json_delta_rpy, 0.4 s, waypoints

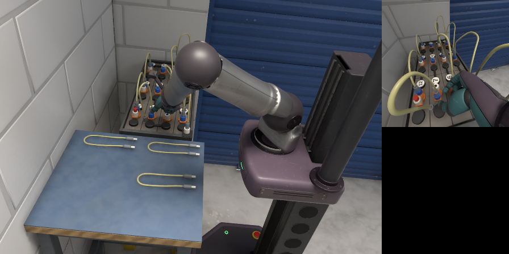R 454 -259 77, 56 -24 -79, -49 -86 -9, 11, tips 15 28 125, 15 65 125, 6 43 74, -10 40 64, -22 39 58. Base. Camera 332 763 792, -2 -79 -61, -100 -5 9

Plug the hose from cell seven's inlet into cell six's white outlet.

{"arm": {"position": {"x": 29.0, "y": 27.6, "z": -23.8}, "rotation": {"roll": 1.8, "pitch": 13.5, "yaw": -27.9}, "thumb": {"thumb_x": 0.2, "thumb_y": 0.1, "thumb_z": 0.0}, "index": {"index_x": -0.2, "index_y": 0.6, "index_z": -0.2}, "middle": {"middle_x": -0.2, "middle_y": 0.0, "middle_z": 0.2}, "ring": {"ring_x": 0.0, "ring_y": -0.1, "ring_z": 1.8}, "little": {"little_x": 1.0, "little_y": 0.0, "little_z": 1.3}}}
